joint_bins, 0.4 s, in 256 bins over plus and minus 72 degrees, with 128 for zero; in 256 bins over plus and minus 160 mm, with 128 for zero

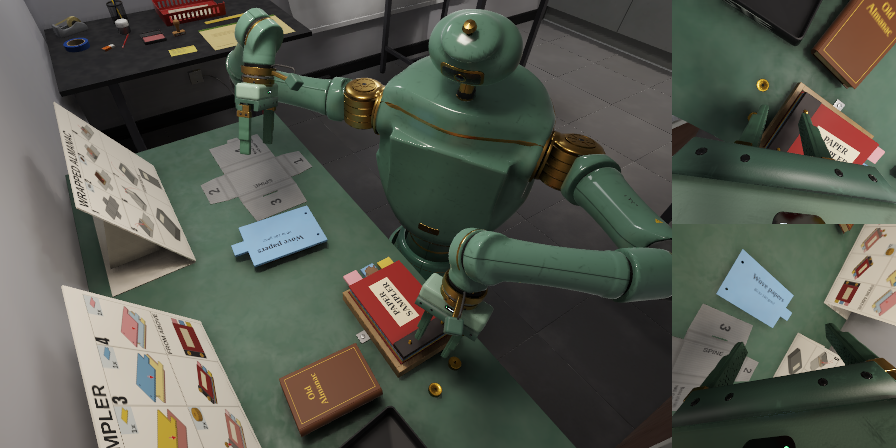R joints 101 80 -37 126 -127 140 -110, 396 -352 266, 41 12 -91, 87 25 42, 110. L joints 113 37 -91 106 -124 100 31, 550 128 100, 25 -8 -96, -15 -99 5, 44. Torso joints 214. Base. Camera 926 138 773, -59 -33 -74, -49 87 0

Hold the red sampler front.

128 128 128 128 128 128 128 255 126 133 129 143 124 117 119 101 128 128 128 128
